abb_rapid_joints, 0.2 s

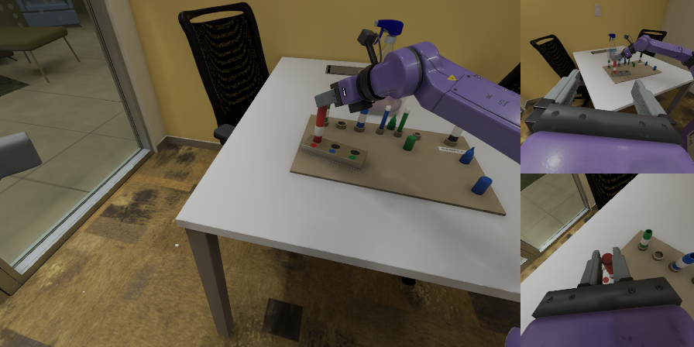R joints 137 68 60 96 82 55 -1, 641 -344 872, 81 23 -55, 27 -96 0, 22. L joints 121 87 109 134 111 43 -16, 378 139 1024, 57 -82 -8, -81 -55 -20, 94. Torso joints 401. Base. Camera 131 -25 1126, 73 -22 -65, -29 -96 0
T_ROB_R: MoveAbsJ [137.4,68.3,60.1,96.5,81.7,54.8,-0.9], vmax, fine, tool0;
T_ROB_R: g_MoveTo 22.1;
T_ROB_L: MoveAbsJ [121.2,86.9,109.1,134.3,111.5,42.8,-15.6], vmax, fine, tool0;
T_ROB_L: g_MoveTo 94.0;
Set_torso [400.5];
Set_base [0.0,0.0,0.0];

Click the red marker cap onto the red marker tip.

T_ROB_R: MoveAbsJ [137.1,68.7,59.9,97.0,81.4,54.2,-0.4], vmax, fine, tool0;
T_ROB_R: g_MoveTo 0.0;
